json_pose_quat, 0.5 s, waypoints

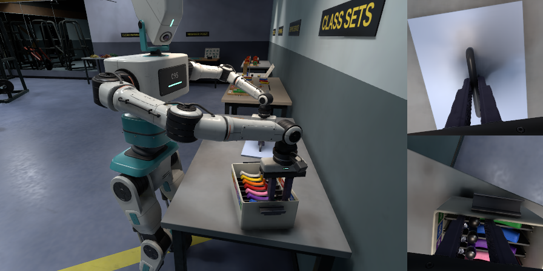R 592 -125 94, 1 0 -100, -90 -44 -1, 34. L 434 444 35, 0 0 -100, 99 11 0, 12. Base. Camera 616 -768 606, -38 83 -40, 91 41 -1
{"right": {"position": [0.592, -0.125, 0.094], "rotation": [0.003, -0.848, 0.530, -0.002], "gripper": 0.034}, "left": {"position": [0.434, 0.444, 0.035], "rotation": [0.001, 0.666, 0.746, 0.001], "gripper": 0.012}, "base": [0.000, 0.000, 0.000]}

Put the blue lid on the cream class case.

{"right": {"position": [0.592, -0.130, 0.151], "rotation": [0.035, -0.836, 0.548, 0.010], "gripper": 0.000}, "left": {"position": [0.436, 0.414, 0.126], "rotation": [0.002, 0.722, 0.692, 0.002], "gripper": 0.000}}
